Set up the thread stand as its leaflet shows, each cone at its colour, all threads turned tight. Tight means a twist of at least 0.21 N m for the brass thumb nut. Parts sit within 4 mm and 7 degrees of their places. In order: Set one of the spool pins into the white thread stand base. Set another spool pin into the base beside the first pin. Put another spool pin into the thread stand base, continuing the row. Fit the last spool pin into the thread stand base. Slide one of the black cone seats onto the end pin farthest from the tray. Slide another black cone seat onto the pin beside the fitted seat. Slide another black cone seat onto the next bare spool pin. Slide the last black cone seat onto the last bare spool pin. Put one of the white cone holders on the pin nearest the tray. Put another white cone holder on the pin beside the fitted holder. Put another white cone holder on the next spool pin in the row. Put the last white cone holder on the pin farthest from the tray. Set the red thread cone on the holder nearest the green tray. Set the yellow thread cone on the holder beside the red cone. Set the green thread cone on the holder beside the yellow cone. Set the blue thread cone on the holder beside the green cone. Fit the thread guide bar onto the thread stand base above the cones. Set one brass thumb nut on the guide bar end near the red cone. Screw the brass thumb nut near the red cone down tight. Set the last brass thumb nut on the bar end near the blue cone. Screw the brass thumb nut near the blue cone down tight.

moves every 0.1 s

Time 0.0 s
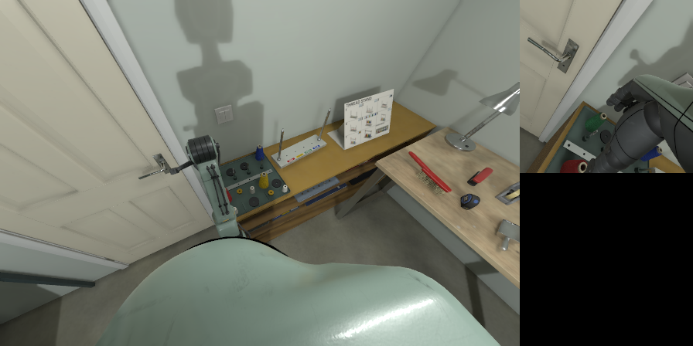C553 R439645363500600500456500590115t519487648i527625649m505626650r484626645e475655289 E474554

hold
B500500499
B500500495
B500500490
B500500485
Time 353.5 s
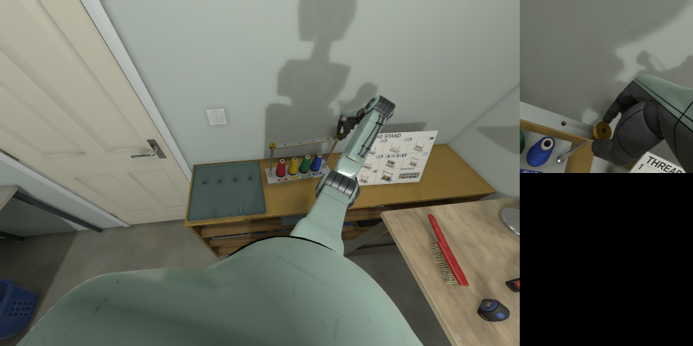C553 R597644420499600503506497600018t521531649i521583650m508554584r487551574e554612320 E524554

R500500500t484504500i515496500
Rt482509500i517492500
Rt488509500i512491500
Rt497510500i503491500
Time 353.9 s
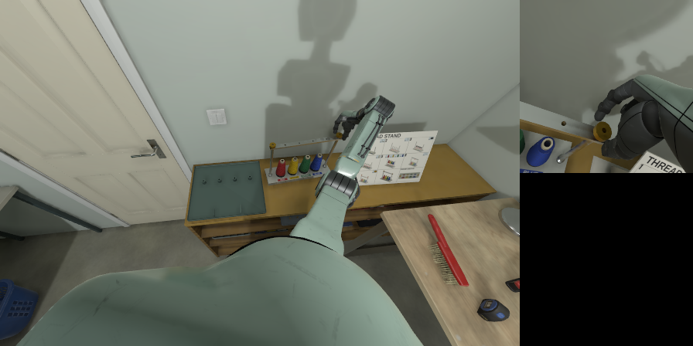C553 R597644420499600503506497600009t502537649i539576650m508554584r487551574e554612320 E524554

Rt505510499i496491498
Rt508510499i494490498
Rt508506500i495494498
Rt509504500i495495498
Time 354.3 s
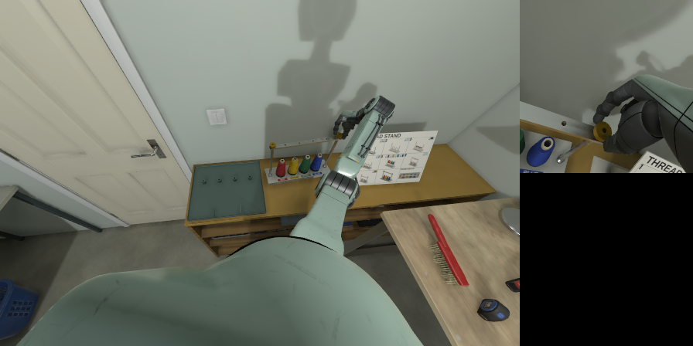C553 R597644420499600503506497600001t503542649i538572650m508554584r487551574e554612320 E524554

Rt510504500i494495498
Rt511504499i493496498
Rt511504498i492495498
Rt513505498i492495498
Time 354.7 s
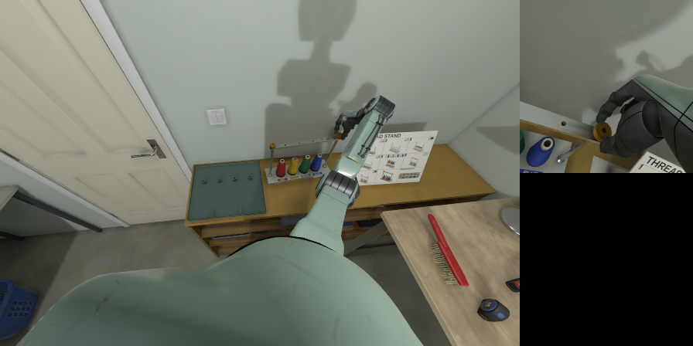C553 R597644420499600503506497600008t509538649i532576650m508554584r487551574e554612320 E524554

Rt512506498i492494498
Rt511508498i493493498
Rt509509497
Rt504499499i497501499
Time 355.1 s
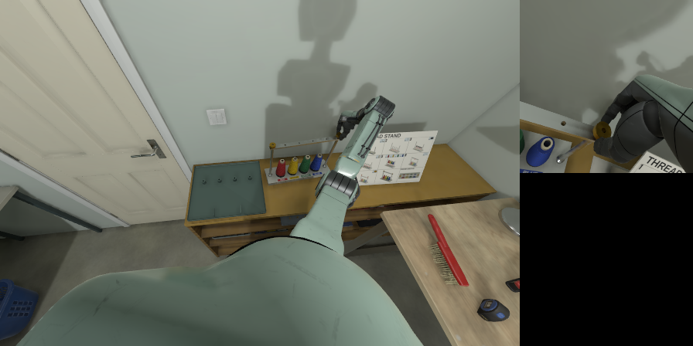C553 R597644420499600503506497600013t519534649i522579650m508554584r487551574e554612320 E524554

Rt503496499i499504499
Rt500496500i500505500
Rt495498500i506503500
Rt487502500i513498500
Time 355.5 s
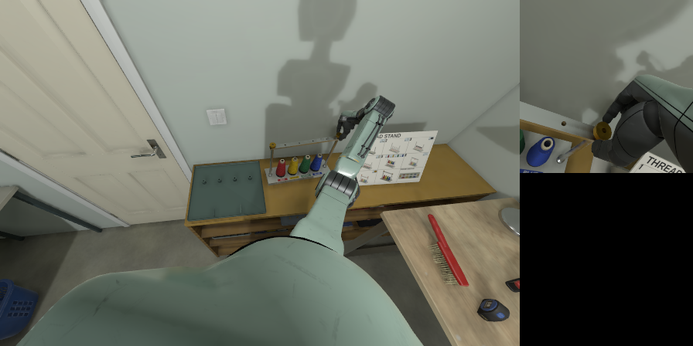C553 R597644420499600503506497600019t519530649i522584650m508554584r487551574e554612320 E524554

Rt482507500i517493500
Rt484509500i514491500
Rt493510500i506491500
Rt502510500i498491499
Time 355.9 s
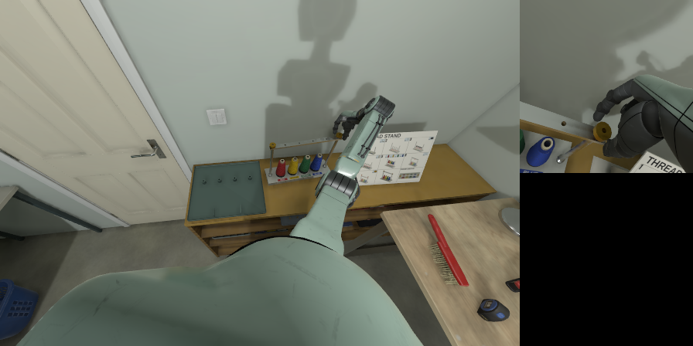C553 R597644420499600503506497600007t500538649i540575650m508554584r487551574e554612320 E524554

Rt508511499i494490498
Rt509506500i495493498
Ri495494498
R500500500t509504500i495495498
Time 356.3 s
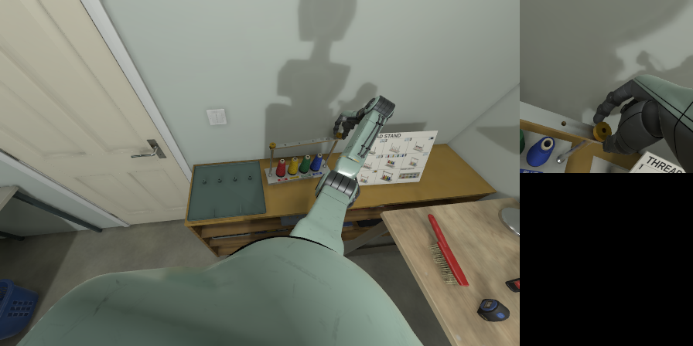C553 R597644420499600503506497600002t504541649i537573650m508554584r487551574e554612320 E524554

Rt510504499i493495498
Rt512504498i493495497
Rt513504498i492495497
Rt513506498i492494497
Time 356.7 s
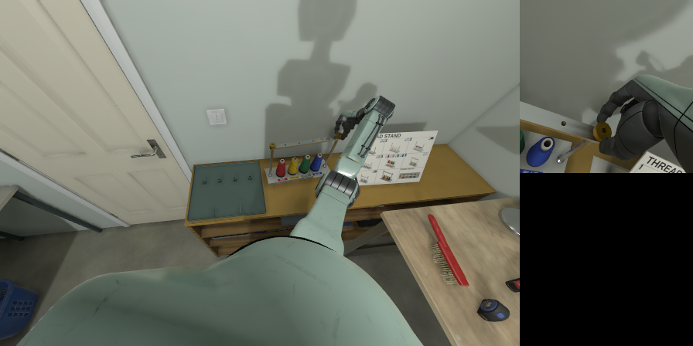C553 R597645420499600503506497600009t510537649i530577650m508554584r487551574e554612320 E524554

Rt512507498i492493498
Rt510509498i494492498
Rt505500500i496501500
Rt503497500i499503500
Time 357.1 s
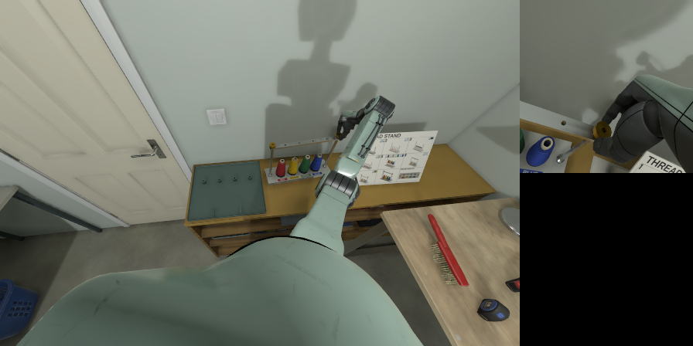C553 R597645420499600503506497600013t519534649i521580650m508554584r487551574e554612320 E524554

Rt502496500i500504500
Rt497497500i503503500
Rt490500500i510500500
Rt483505500i516495500
